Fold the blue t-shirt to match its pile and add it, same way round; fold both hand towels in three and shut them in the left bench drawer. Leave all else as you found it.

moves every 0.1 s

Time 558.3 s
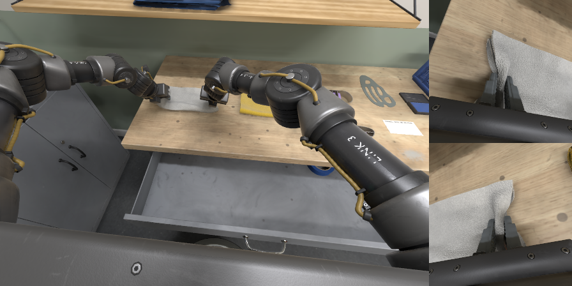C554 R496636408491580560598518491016e540559322 L442636413520580557598482491014e396552329 E506554

hold
R501503500500500499494
hold
L500503501499500501495
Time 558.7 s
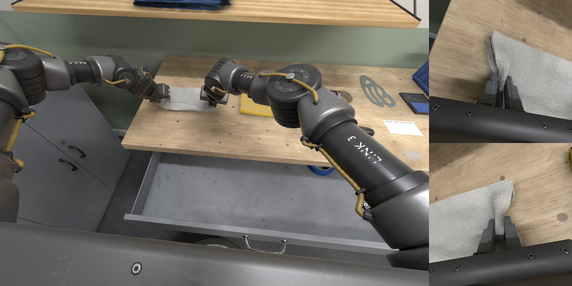C554 R496636408491579560598518492015e541559323 L442636413520579558598482491013e395552329 E506554

hold
hold
R501498500499500500490 L500497500500500500500
R501492500 L500491500
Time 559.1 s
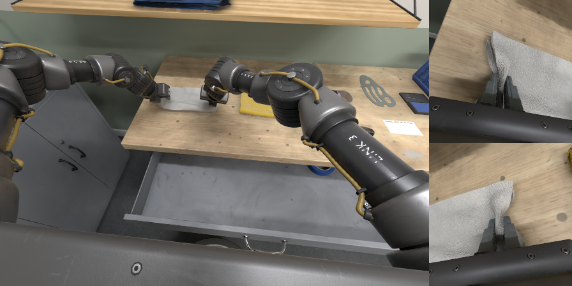C554 R496635407491579560598518492013e541559322 L443635412520580557598482491012e396551329 E506554

R501485500499500499493 L500484500500500500490
R501479499499500499494 L499479499
R500475496499500500494 L499476496499500501495
R500476491 L499476492498500501495
